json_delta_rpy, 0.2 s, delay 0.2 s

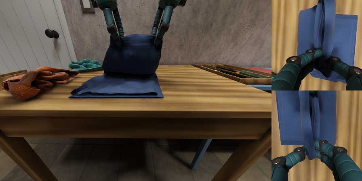R 546 -71 957, 17 24 -96, 99 -1 17, 0, tips 0 -20 144, 12 -5 144, -12 -3 145. L 550 56 954, 17 -24 -96, -98 2 -18, 1, tips 0 22 144, 12 6 144, -12 3 146. Base. Head 0 26. Camera 187 0 939, 90 0 -44, 0 -100 0

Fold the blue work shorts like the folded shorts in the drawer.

{"right": {"position": {"x": -3.8, "y": 0.4, "z": -3.0}, "rotation": {"roll": 0.0, "pitch": -0.5, "yaw": 0.0}}, "left": {"position": {"x": -3.8, "y": -0.3, "z": -3.2}, "rotation": {"roll": -0.1, "pitch": -0.5, "yaw": 0.0}}}
